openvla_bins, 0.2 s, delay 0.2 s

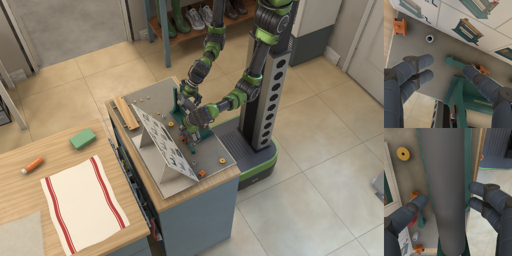R -7 -119 2057, 2 62 79, 82 -46 34, 53, tips 0 -35 145, 12 35 147, -12 35 147. L -14 57 1915, -2 67 75, -74 -51 44, 38, tips 0 28 146, 12 -27 147, -12 -27 147. Base. Camera 2571, -2 -62 -79

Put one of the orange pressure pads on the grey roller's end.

123 121 111 129 131 128 109 128 128 128 128 128 128 128 128 128 141 149 132 130 130 129 77 128 128 128 128 128 128 128 128 128 128 128 128
